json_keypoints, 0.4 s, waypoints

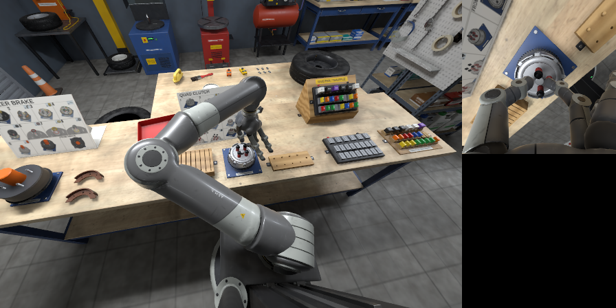R 506 62 149, 0 0 -100, -72 -70 0, 19, tips 0 -22 176, 30 125 157, 0 20 178, -30 124 157. Camera 13 154 745, 58 -2 -82, -4 -100 0
{"arm": {"points": [505.8, 62.3, 268.7, 520.1, 75.5, 148.7, 492.2, 48.4, 148.7], "thumb": [0.0, -22.3, 176.1], "index": [30.3, 124.6, 157.1], "middle": [0.0, 19.9, 178.2], "ring": [-30.3, 124.2, 157.5]}}

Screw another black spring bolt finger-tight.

{"arm": {"points": [493.3, 71.6, 268.9, 492.0, 90.7, 148.8, 495.1, 52.1, 148.9], "thumb": [0.0, -22.0, 175.9], "index": [30.3, 124.7, 157.0], "middle": [0.0, 21.4, 178.3], "ring": [-30.3, 124.7, 157.3]}}
